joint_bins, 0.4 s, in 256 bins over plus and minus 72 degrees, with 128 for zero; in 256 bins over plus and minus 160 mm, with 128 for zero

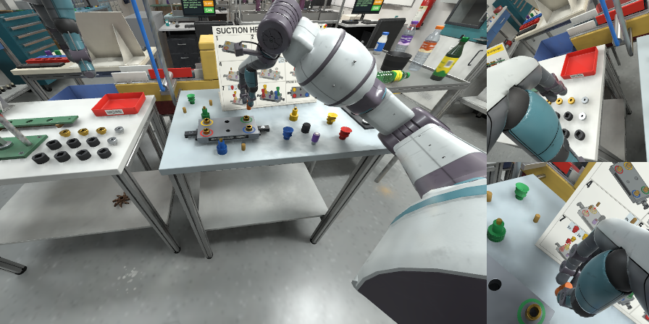R joints 76 65 -19 118 53 -96 47, 701 -443 84, 0 1 -100, 95 -32 0, 5, tips 22 45 153, 34 69 154, 9 71 154. L joints 138 24 -74 99 69 -98 70, 768 -45 265, 0 0 -100, -100 0 0, 119, tips 22 14 152, 30 -130 154, 6 -130 154. Torso joints 283. Base. Camera 241 -51 374, 55 -44 -71, -62 -78 0

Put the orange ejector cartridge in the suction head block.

143 119 112 131 115 105 158 0 128 128 128 128 128 128 128 128 128 128 128 128 128 128 128 128 255 128 128 128 128 128 128 128 128 128 127 128 128 128
